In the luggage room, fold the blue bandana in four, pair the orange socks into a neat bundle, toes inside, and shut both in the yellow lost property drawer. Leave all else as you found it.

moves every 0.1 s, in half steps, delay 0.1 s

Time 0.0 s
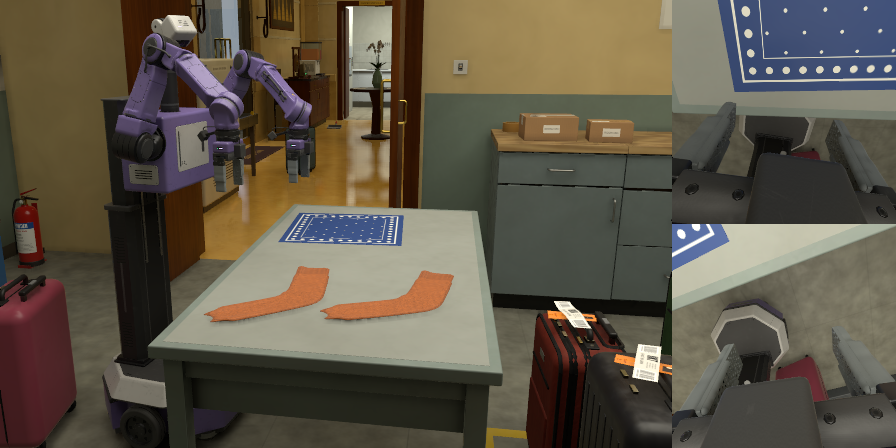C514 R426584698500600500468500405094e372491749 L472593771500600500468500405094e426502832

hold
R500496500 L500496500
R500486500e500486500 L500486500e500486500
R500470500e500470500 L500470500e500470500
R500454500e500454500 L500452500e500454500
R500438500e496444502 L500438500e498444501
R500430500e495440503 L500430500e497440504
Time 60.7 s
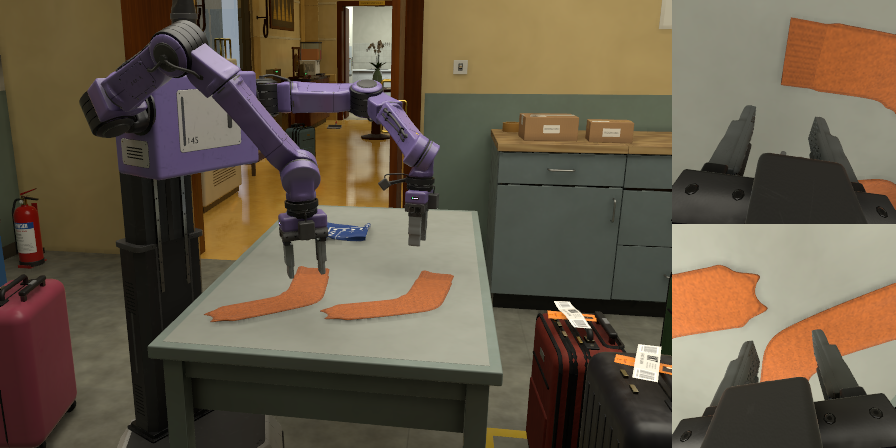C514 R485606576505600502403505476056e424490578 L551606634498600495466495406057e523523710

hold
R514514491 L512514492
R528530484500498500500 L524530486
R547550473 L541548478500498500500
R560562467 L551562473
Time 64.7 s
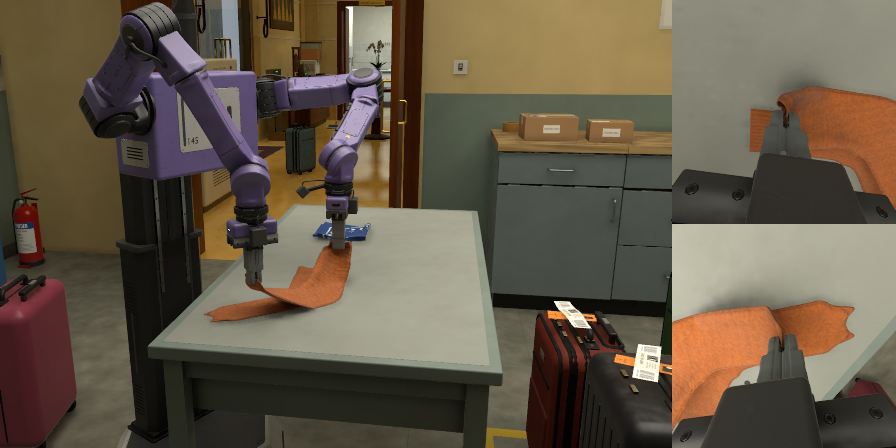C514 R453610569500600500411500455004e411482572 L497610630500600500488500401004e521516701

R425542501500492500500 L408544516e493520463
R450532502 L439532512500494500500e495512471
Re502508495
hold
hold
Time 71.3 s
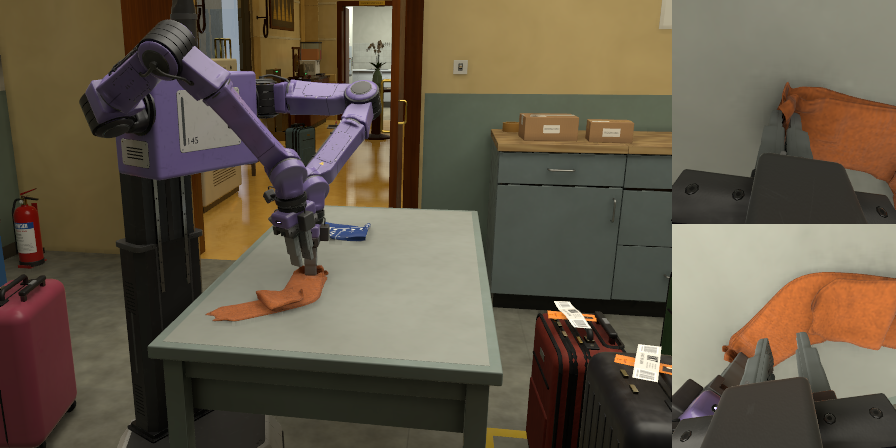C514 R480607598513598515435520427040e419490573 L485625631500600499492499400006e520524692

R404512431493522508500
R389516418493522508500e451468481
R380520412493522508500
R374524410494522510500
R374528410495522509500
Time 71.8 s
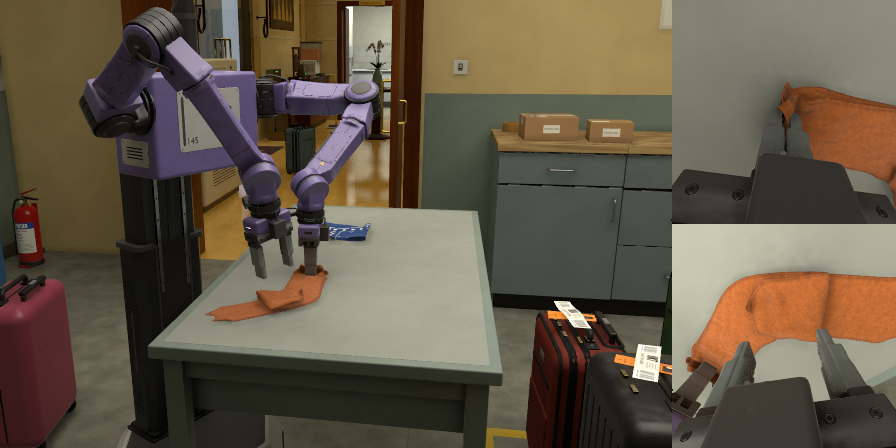C514 R462609584511599509425514436064e411484570 L485625631500600499492499400006e520524692

R380532413494522510500
R388534421494522510500
R408534433493522508500
R426532449495520507500
R453524467495514504500
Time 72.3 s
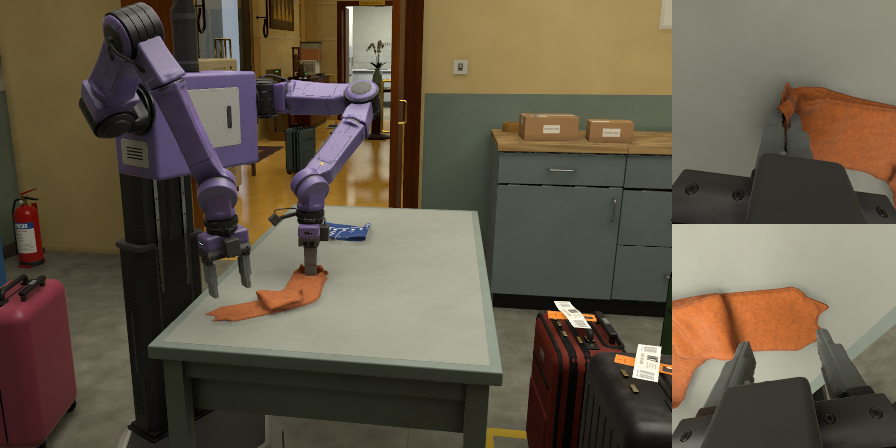C514 R441615569506600505416508447064e406483567 L485625631500600500492500400006e520524692

R473514482497508504500
hold
hold
hold
hold
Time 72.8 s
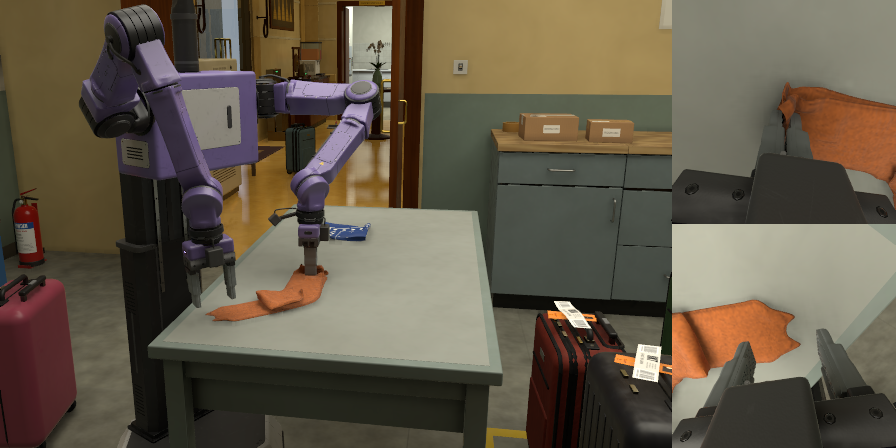C514 R437617566505600503413506451064e406483567 L485625631500600499492499400006e520524692

R502518499500500500495
R502534499500500500492
R503548501
R503548501
R503538501
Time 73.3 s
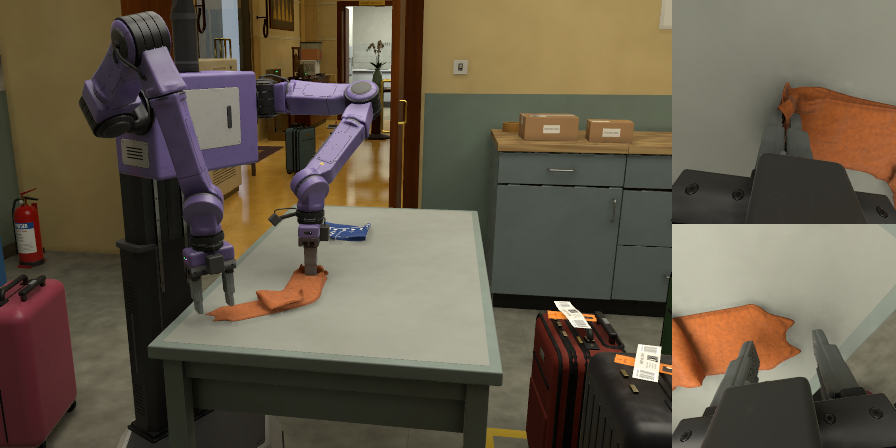C514 R437623566505600503413505451056e411487567 L485625631500600500492500400006e520524692

R503526501500500500489
R505514502498500501500
R509506505499500503488
R514502506e512504507
R518500509497500504490e512504506
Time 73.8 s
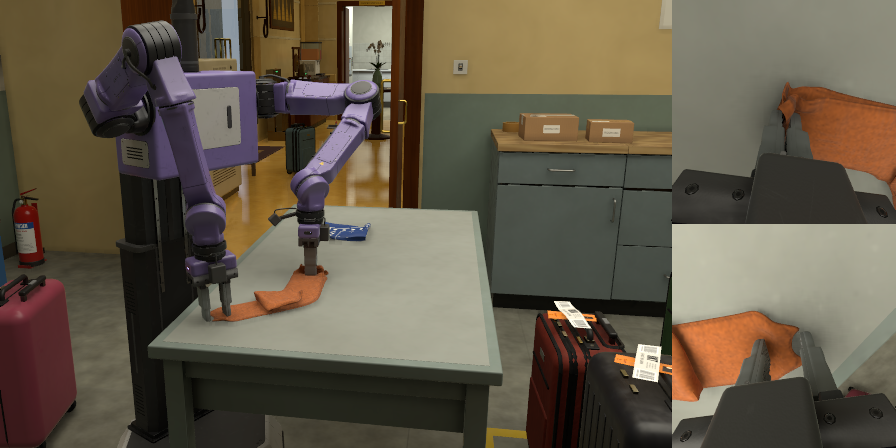C514 R438626566504600502413504451033e414490568 L485625631500600499492499400006e520524692

R518502509497500504500e516504510
R518502509497500504490e516504510
R517502507497500504490e517504512
R518502509499500503493e514502511
R517502507500500504493
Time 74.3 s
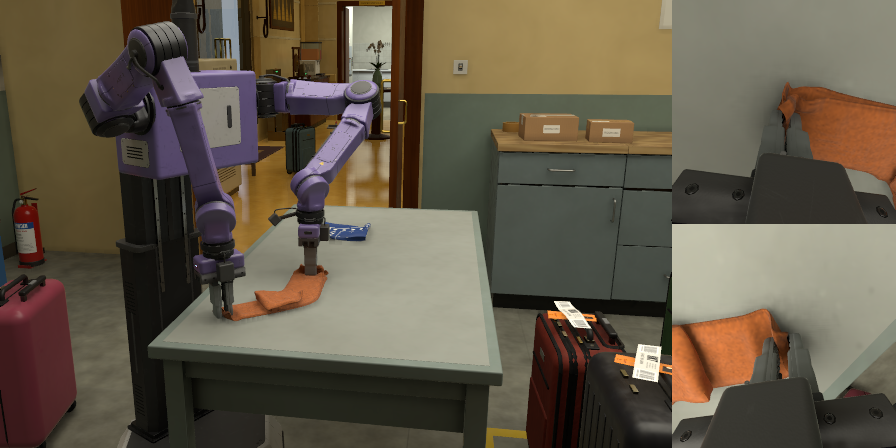C514 R441626568502600501413502451004e417490570 L485625631500600499492499400006e520524692

R515502508500500504500
R512502507
hold
hold
R503502501
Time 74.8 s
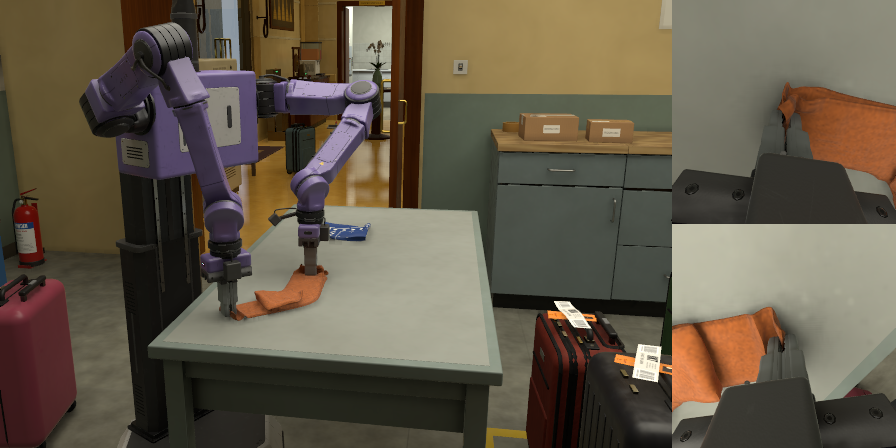C514 R443626569500600500413500451004e418491571 L485625631500600499492499400006e520524692

hold
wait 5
R509486505500496500500
R516468510500492500500
R528446517500488500500
R538432524498486501500
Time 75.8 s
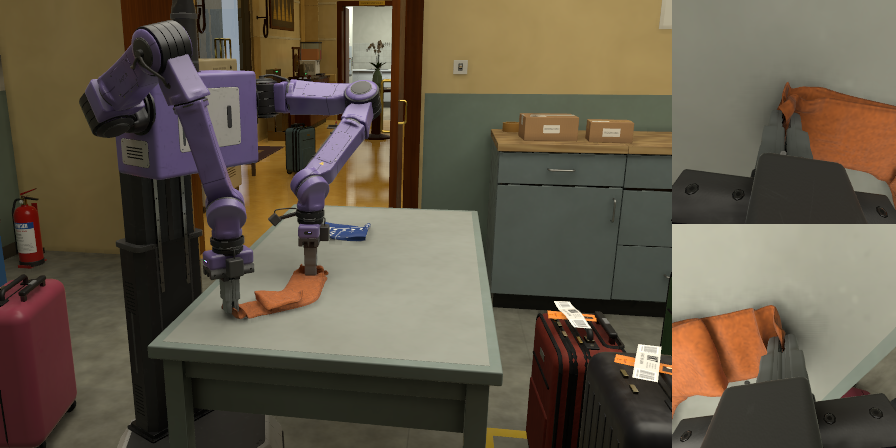C514 R445622571500600500414500449004e417488571 L485625631500600500492500400006e520524692

R549430532500482500500
R558434538500480500500
R567448543500480500500
R574462548500480500500e512496516
R578484551500480500500
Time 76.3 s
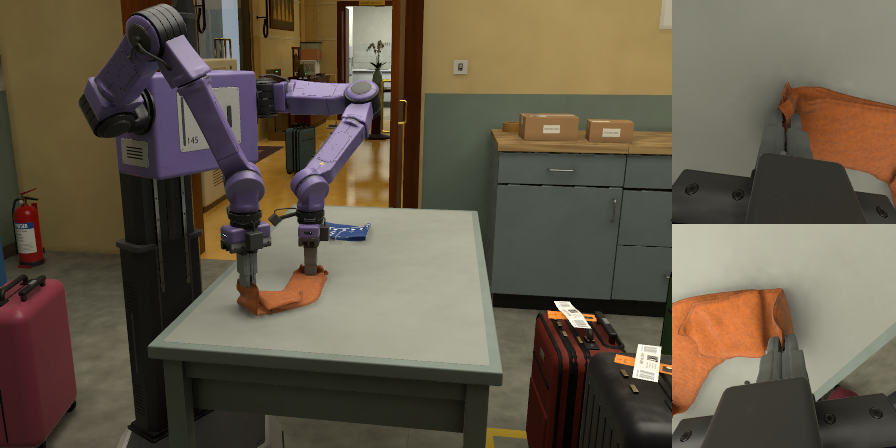C514 R456611578500600500421500439004e415482575 L485625631500600500492500400006e520524692

R581504552500478500500
R577526549500478500500
R571542546500478500500
R558552537500480500500
R543554530502482499520
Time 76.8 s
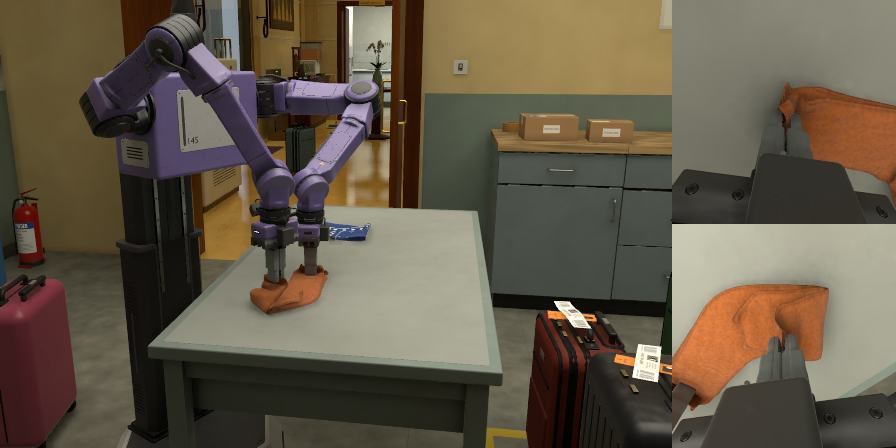C514 R470615587499600500430499428004e424490579 L485625631500600499492499400006e520524692

R527544520503486496500
R518528514505492496511
R515514513507496492500
R517506516511500490500
R522502523514500487500
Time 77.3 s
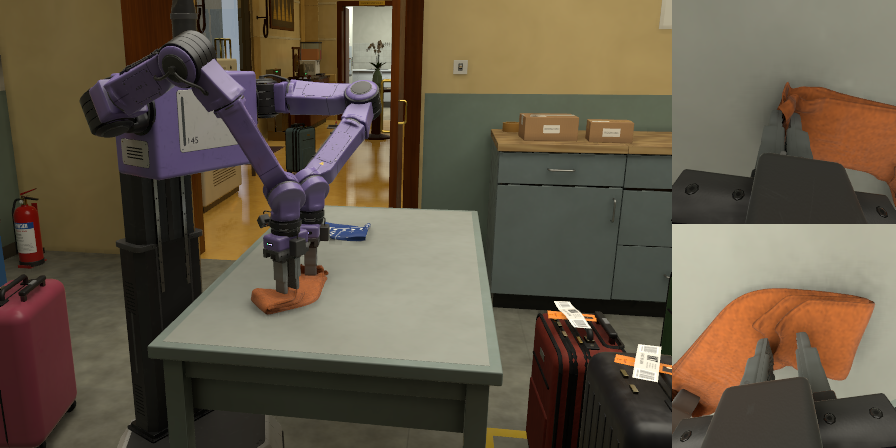C514 R474620590502600503435504424026e428495578 L485625631500600499492499400006e520524692

R527500529517500485500
R529496533519500484500
R533490535519500484500e480514468
R530474534514500487500e482502477
R527456529509500491500e483486488
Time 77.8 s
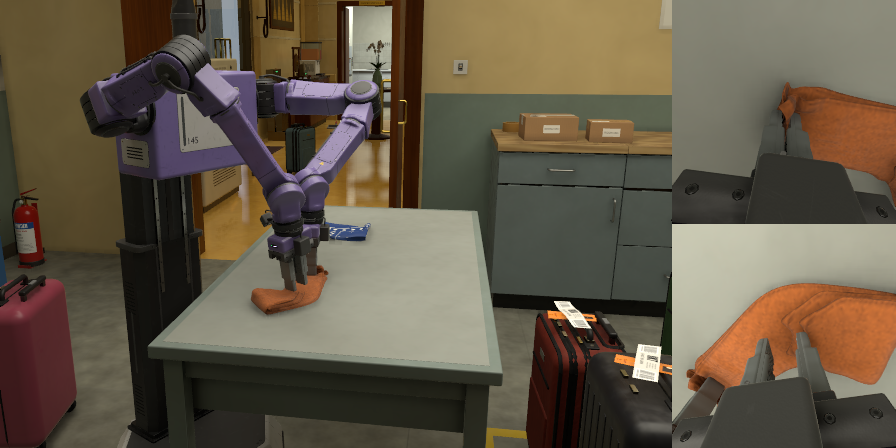C514 R479619596512598514436518426026e425498574 L485625631500600499492499400006e520524692

R516432519e475462494
R508416507e467450496
R503428501
R500454500
hold
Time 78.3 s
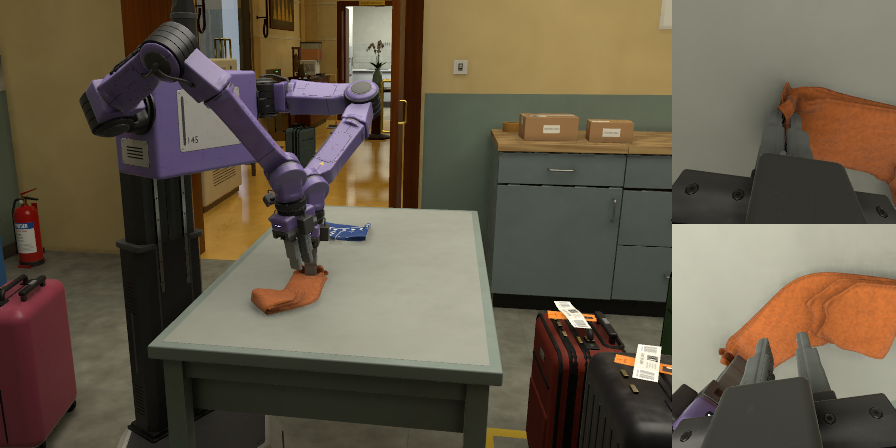C514 R481607598514598516436521426026e420491573 L485625631500600499492499400006e520524692

hold
hold
hold
R476490483500500500504
R449480467
R418472446
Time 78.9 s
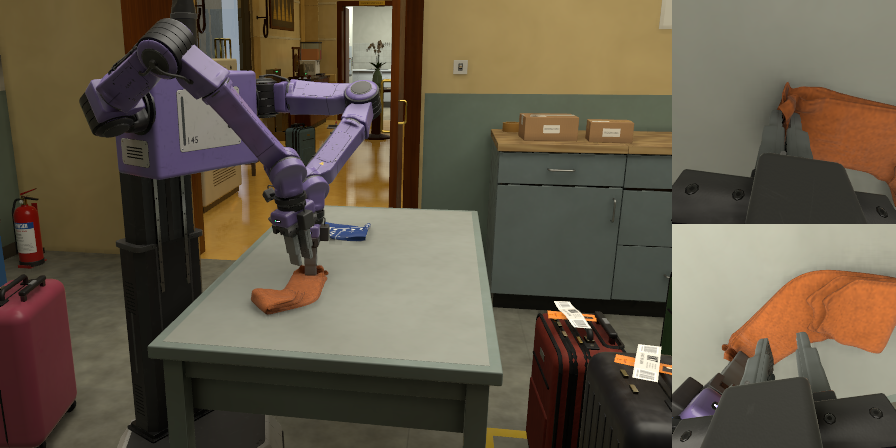C514 R480605598514598516436521426030e418489572 L485625631500600499492499400006e520524692

R396472437e406462457 L499502498502502499500
R386478429e393466454 L497486495502506499500
R378486426e386476453 L496466487502510499500
R375494425e383482456 L491438471500516500495e497472493
R374500423e381490460 L484416457500522500500e492462484
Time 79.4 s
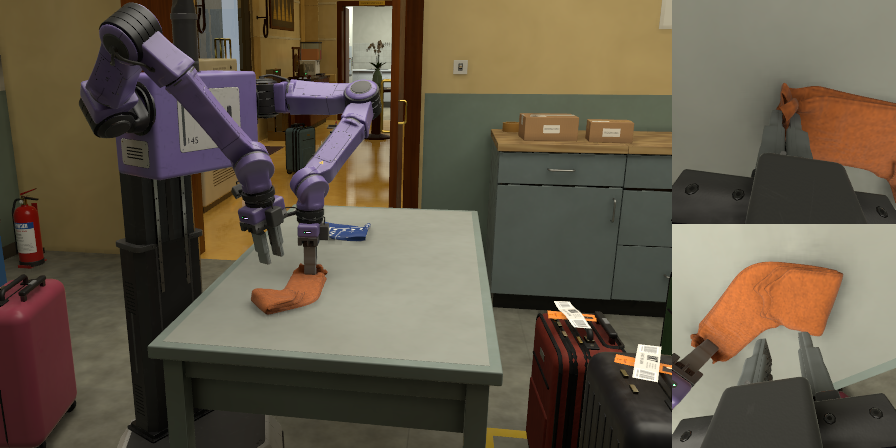C514 R461601585514598516436521426030e398482563 L485623630500600500489500401006e519522691

R372502424e379496465 L476402441500528500500e487458469
R372504424e372502470 L470400424500532500500e479458452
R371504422e367506478 L465410408500534500500e470466437
R371506422e364512486 L460426395500536500500e461480423
R371506422e362516495 L455450384500538500500e453498412
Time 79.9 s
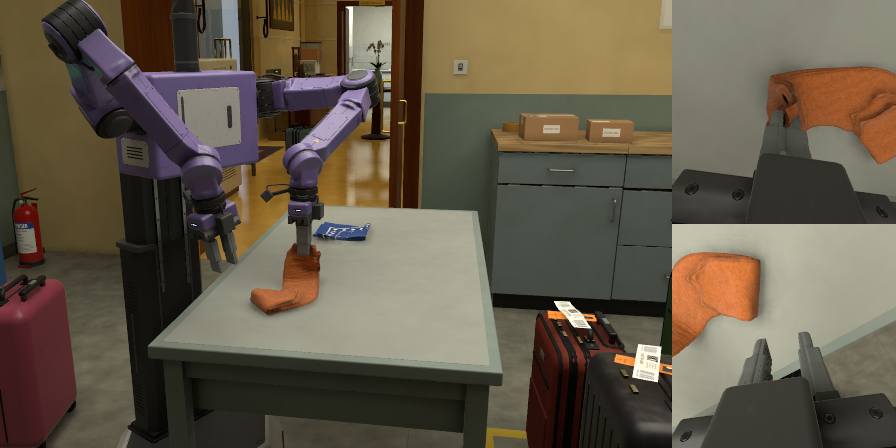C514 R437601570514598516436521426030e374482557 L480606617500600500471500404004e516515683

R372506424e365520505 L451472379500538500500e444518403
R377506428e375520516 L450504378500538500500e437538402
R383506432e400510524 L453530380498538501500e430554405
R397506439e433496526 L457556392498538501500e427568413
R415504448e460488524 L464574406498538501500e427576427
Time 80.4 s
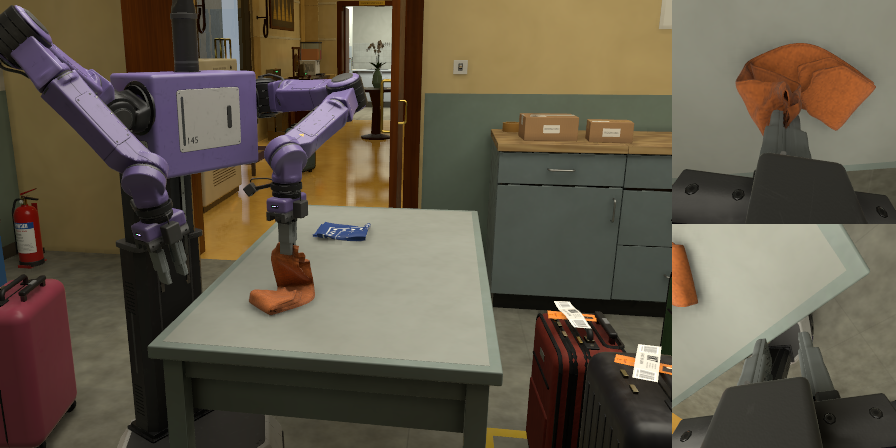C514 R415602556515598516436522426030e351485560 L472603595500600501448501414004e504521664

R442502463 L472578429498534501500e435572443
R465500479 L482574449497528499520e449564463
R484500490 L489554468496520500500
L492536479495510503517
L490518485492504506500
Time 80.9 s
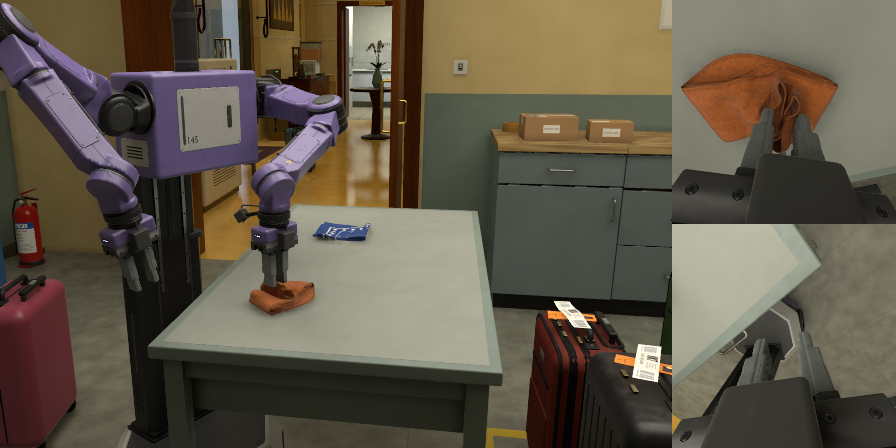C514 R406602551514598516436521426030e348484562 L467616583500600500433500426026e495533657

L486508485489502510500
L481504478484500512500
L474500473483500515500
L469496468481500516500
L466490466482500518500
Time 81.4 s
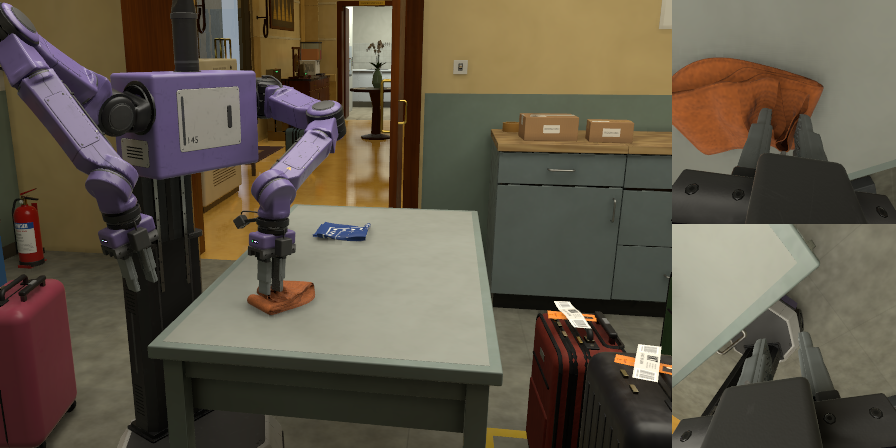C514 R406602550514598516436521426030e348484562 L464618579493599492432490427026e495535657

L468474466485500514500e501506502
L473456471e498494496
L482430482e503474496
L494414496498502501540e512458503
L510424526499510498500e535454523
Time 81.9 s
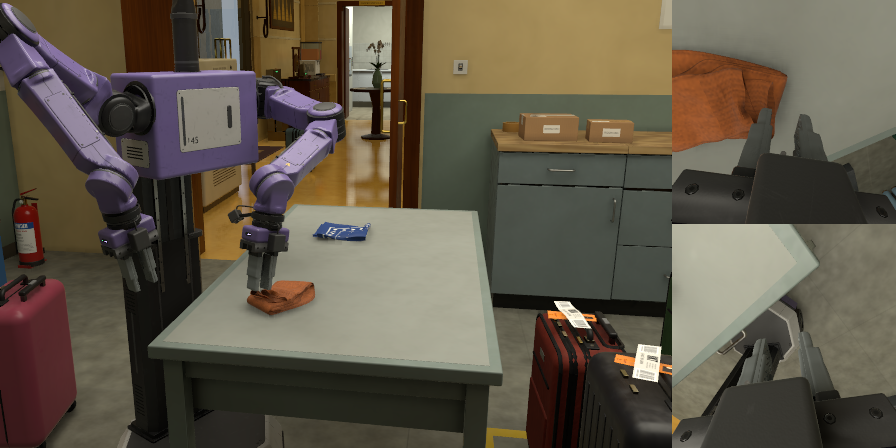C514 R406602550514598516436521426030e349483561 L459611574486598485433479428026e496532657

L526446559501520497500e554464543
L541472594503528496500e573472569
L551484620503530496500e582478587
L559494636503530496500e586478605
L561498644502528495500e579486613
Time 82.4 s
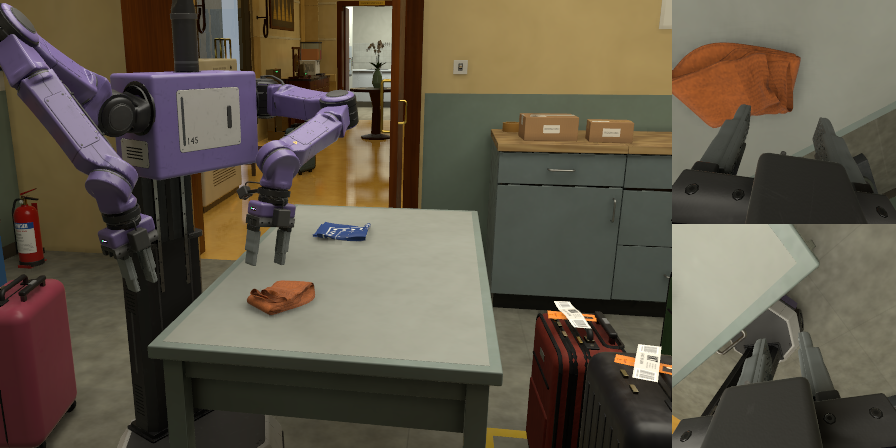C514 R406602550514598516436521426030e348484562 L464602587486598487424481438066e508526670

L562504648505526496500e574486622
Re504496498 L561504648505526496500e564490627
L561508648505524496500e555490633
L561506648503522496500e545492638
L561510648503522496500e534496644
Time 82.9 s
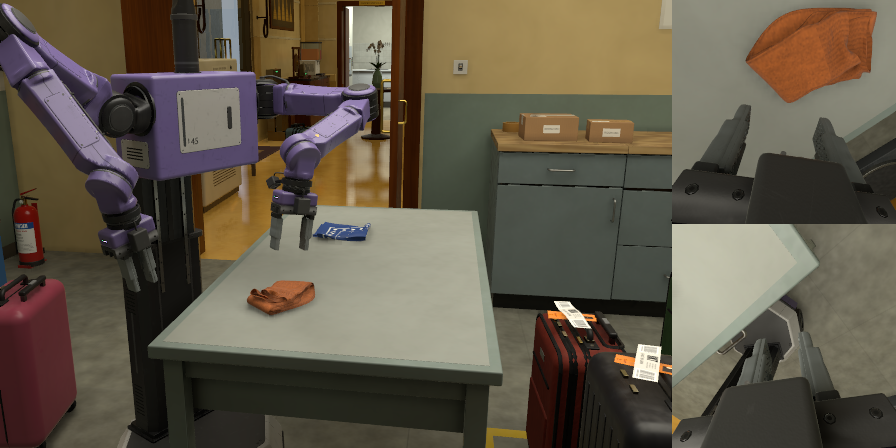C514 R406602550514598516436521426030e348484562 L476602613487599490414484451066e520524694

L562510648503522496500e524498651
L562510648503520496500e511502657
L561512648503520496500e499502658
L561512648503520496500e484502661
L561512648504520498500e469506661
